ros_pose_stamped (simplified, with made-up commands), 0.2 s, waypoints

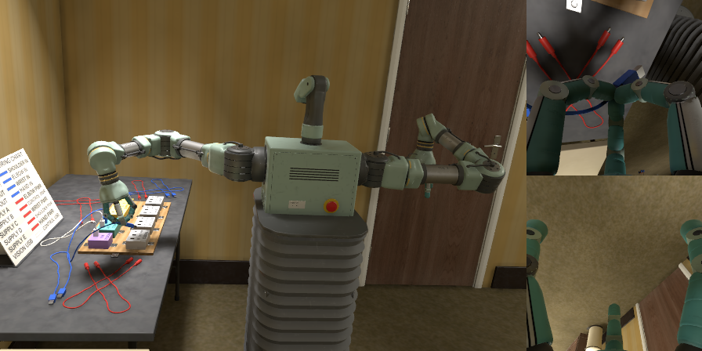R 232 -474 274, 0 0 -100, 100 0 0, 142, tips 0 -82 147, 71 41 147, -71 41 147. L 81 585 150, 0 -26 -96, 72 -67 18, 1, tips 0 8 130, 8 -2 133, -9 -2 133. Base. Camera -1247 273 719, 96 -10 -27, -8 -99 7
right_pose: {position: {x: 0.2323, y: -0.4738, z: 0.2735}, orientation: {x: -0.707, y: -0.708, z: 0.002, w: 0.001}}
right_gripper: {position: 0.1421}
right_thumb: {thumb_x: 0.0000, thumb_y: -0.0818, thumb_z: 0.1467}
right_index: {index_x: 0.0707, index_y: 0.0408, index_z: 0.1467}
right_middle: {middle_x: -0.0707, middle_y: 0.0408, middle_z: 0.1467}
left_pose: {position: {x: 0.0812, y: 0.5854, z: 0.1500}, orientation: {x: 0.913, y: 0.385, z: -0.052, w: 0.122}}
left_gripper: {position: 0.0012}
left_thumb: {thumb_x: 0.0000, thumb_y: 0.0084, thumb_z: 0.1304}
left_index: {index_x: 0.0082, index_y: -0.0019, index_z: 0.1332}
left_middle: {middle_x: -0.0086, middle_y: -0.0025, middle_z: 0.1331}
base: {forward: 0.0000, left: 0.0000, turn_left: 0.000}

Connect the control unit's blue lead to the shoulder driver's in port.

right_pose: {position: {x: 0.2317, y: -0.4739, z: 0.2738}, orientation: {x: -0.707, y: -0.708, z: 0.001, w: 0.001}}
left_pose: {position: {x: 0.1288, y: 0.5846, z: 0.1499}, orientation: {x: 0.877, y: 0.469, z: -0.087, w: 0.053}}
left_gripper: {position: 0.0000}
left_thumb: {thumb_x: 0.0000, thumb_y: 0.0046, thumb_z: 0.1281}
left_index: {index_x: -0.0037, index_y: 0.0022, index_z: 0.1250}
left_middle: {middle_x: 0.0022, middle_y: 0.0013, middle_z: 0.1255}
base: {forward: -0.0001, left: -0.0001, turn_left: 0.000}
